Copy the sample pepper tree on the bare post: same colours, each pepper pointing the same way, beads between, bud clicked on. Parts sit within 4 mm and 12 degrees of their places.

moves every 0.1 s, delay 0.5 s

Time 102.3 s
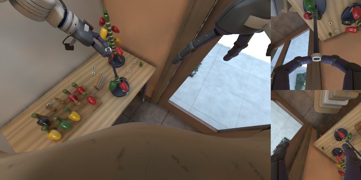C564 R551549299499599515400500492126t500425646i500574647e605480279 L476574335552583522461500592018t500519630i500485630e394512289

L500544499
L500544499
L500545498
L500543498
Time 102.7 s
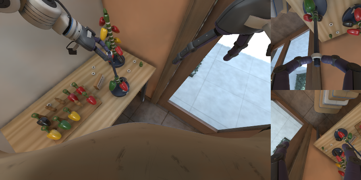C564 R551549299499599515400500492126t500425646i500574647e605480279 L477583335552583522461500592018t500519630i500485630e394517290

L500540499
L500537499e506522503
L500529499
L500519498
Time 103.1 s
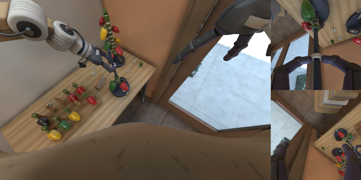C564 R551549299499599515400500492126t500425646i500574647e605480279 L477600335552583522461500592018t500519630i500485630e395525292

L500512498
L500507499
hold
L500500499
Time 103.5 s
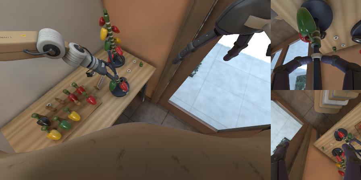C564 R551549299499599515400500492126t500425646i500574647e605480279 L477618335552583522461500592018t500519630i500485630e396537293

hold
hold
Lt500491496i500513493
Lt500497499i500505498
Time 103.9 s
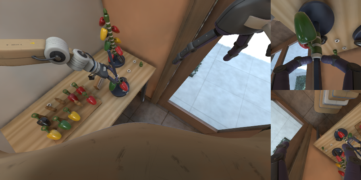C564 R551549299499599515400500492126t500425646i500574647e605480279 L477623335552583522461500592018t500519630i500485630e397541293

Lt500501500i500499500
Lt500503500i500497500
Lt500505500i500495500
Lt500511501i500488500
Lt500507500i500490500
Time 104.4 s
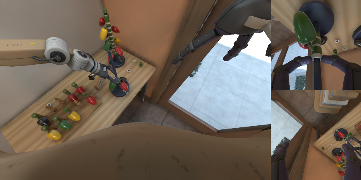C564 R551549299499599515400500492126t500425646i500574647e605480279 L477623335552582522461500592018t500519630i500485630e397541293

Lt500503500
L499497498i500498500
L493491495t500499500
L484485492t500499500
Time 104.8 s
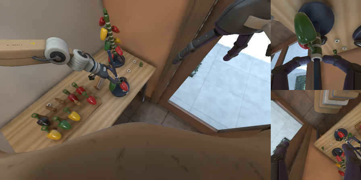C564 R551549299499599515400500492126t500425646i500574647e605480279 L477623335552583522461500592026t500524630i500481630e397541293

L472484489500502501500
L461488487499505502500
L454501485498507503500
L452514485498507503500e478498479
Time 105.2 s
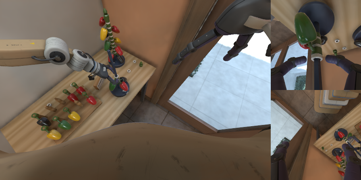C564 R551549299499599515400500492126t500425646i500574647e605480279 L475622334552582522461500592040t500529630i500472630e395540293

L452521483499508503500e481503481
L452521481499508503500e482502479
L450516478499509503500
L451508478499509502500
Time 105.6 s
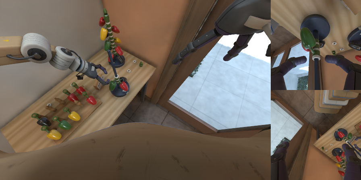C564 R551549299499599515400500491126t500425646i500574647e605480279 L460618329551584519466499594039t500528630i500472630e385536285

L454504479499509502500
L462502483500508502500
L477506489500505501500
L491510495499503501500
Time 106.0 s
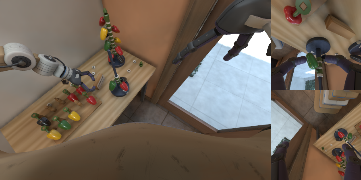C564 R551549299499599515400500492126t500425646i500574647e606480279 L439627322549586512478500597039t500528630i500472630e376537275

L498507498
hold
L501499498
hold
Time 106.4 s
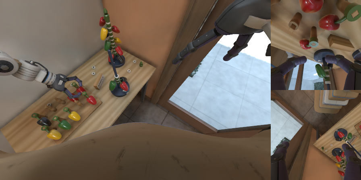C564 R551549299499599515400500492126t500425646i500574647e606480280 L423630315549587506488499599039t500528630i500472630e371536267

L502500499
L507508499
L512517499
L510518499501500500500
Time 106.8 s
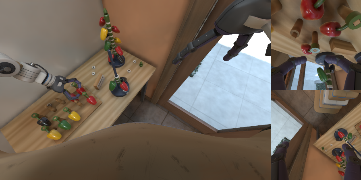C564 R551549299499599515400500492126t500425646i500574647e606480279 L422632314548587505490500599039t500528630i500472630e372537268

L506515499
L502511499
L501507499
L501502499
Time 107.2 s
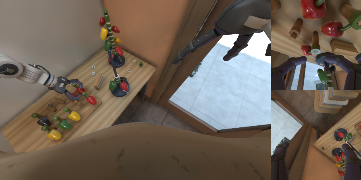C564 R551549299499599515400500492126t500425646i500574647e606480280 L424636314548587504490501599039t500528630i500472630e373539270

hold
hold
hold
hold
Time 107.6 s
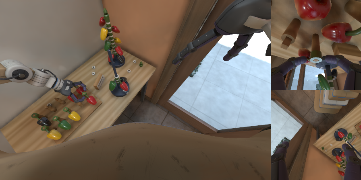C564 R551549299499599515400500492126t500425646i500574647e606480279 L425642314548587505490500600039t500528630i500472630e374542272

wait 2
Lt500488500i500512500
Lt500495499i500507498
Lt500498500i500503500
Lt500505500i500505501
L501498499i500504501
Li500505500
Lt500492497i500509495
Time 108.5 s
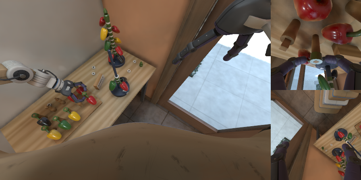C564 R551549299499599515400500492126t500425646i500574647e606480279 L425642314548587505490500599034t500525630i500474631e374542272

Lt500484493i500519488
Lt500481490i500526481
Lt500485492i500525483
Lt500484492i500526483
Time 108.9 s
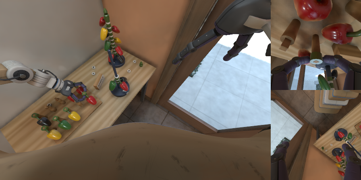C564 R551549299499599515400500492126t500425646i500574647e606480279 L425642314548587505490500599028t500525630i500481631e374542272

Li500525484
Lt500487493i500523486
Lt500490496i500518491
Lt500494498i500512495
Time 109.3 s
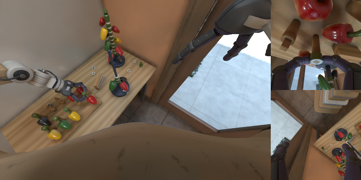C564 R551549299499599515400500492126t500425646i500574647e606480280 L425642314548587505490500599021t500520629i500482630e374543272

L501492499t500496498i500510496
L501481499t500496498
L502468500i500511495e495482495
L501457500t500494498i500512494e494475493
L503449503499497500500t500493497i500513493
L508447510499490500500t500492496i500515492
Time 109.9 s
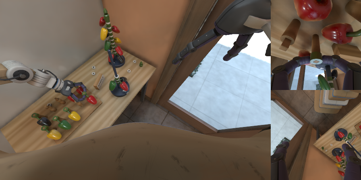C564 R551549299499599515400500492126t500425646i500574647e606480280 L425642314548587505490500599021t500520629i500482631e374542272

L514449520499483500500t500491496i500516491
L520457529499479499500t500490495i500518490
L524463535499477499500i500517490
L526466536499476499500
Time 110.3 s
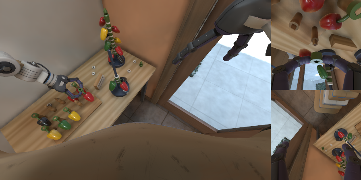C564 R551549299499599515400500492126t500425646i500574647e606480279 L425627315548587506489499599022t500521629i500482631e372535269

L527466536500475499500t500491496i500515492
L527467534501474499500i500516491
L528467530500475499500t500492496i500514492e526480526
L528465527500476499500t500493497i500512493
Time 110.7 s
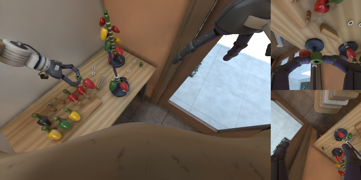C564 R551549299499599515400500492126t500425646i500574647e606480280 L433606327545587519459500591021t500521629i500483631e373527270

L528464523500475500500t500494498i500511495
L527465517501476500500t500493497i500512493
L528465510501477500500t500492496i500514492
L529466503500478499500t500491496i500515492
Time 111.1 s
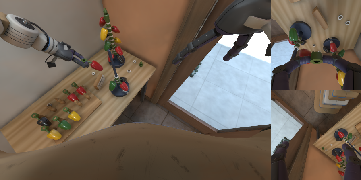C564 R551549299499599515400500492126t500425646i500574647e605480279 L443594341537587533432501573021t500521629i500483631e379522277

L528470495500479499500i500516491
L527475488500480500500e541470505
L526481481501481500500e542466499
L524487476501482500500e542467495
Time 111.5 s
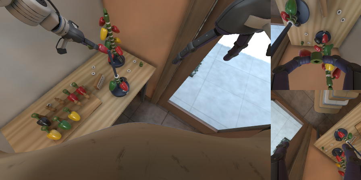C564 R551549299499599515400500492126t500425646i500574647e605480279 L454579351523587544411501545021t500521629i500483631e392512287

L522494474500483500500e540472493
L519499475500484499500e539479493
L514503481500488499500e532488495
L509508491499492500500e522496499
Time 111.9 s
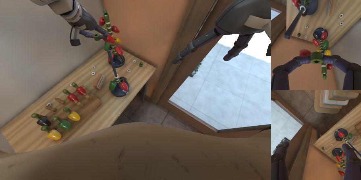C564 R551549299499599515400500492126t500425646i500574647e605480279 L465567348510586550401502516021t500521629i500483631e409500292

L505508497t500492497i500513493e515501501
Lt500496498i500509495
L499500498500500499500t500497499i500507497
L499499498
